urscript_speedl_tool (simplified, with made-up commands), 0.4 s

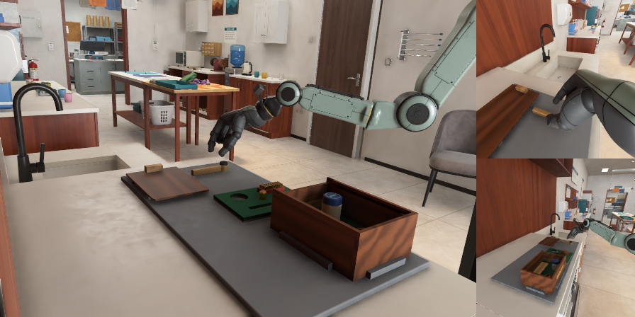R -47 286 1064, -45 79 -40, -66 0 75, 16, tips 20 32 149, 20 81 150, 8 53 90, -13 48 80. Base. Camera 371, 1 28 96, 100 -4 0

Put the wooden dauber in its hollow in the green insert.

speedl(in_tool([-0.023, 0.014, 0.030, -0.11, 0.11, 0.15]), a=5)
rq_move(220)
set_thumb([0.000, 0.000, 0.000])
set_index([0.000, 0.000, 0.000])
set_middle([0.000, 0.000, 0.000])
set_ring([0.000, 0.000, 0.000])
set_base([0.000, 0.000, 0.000])
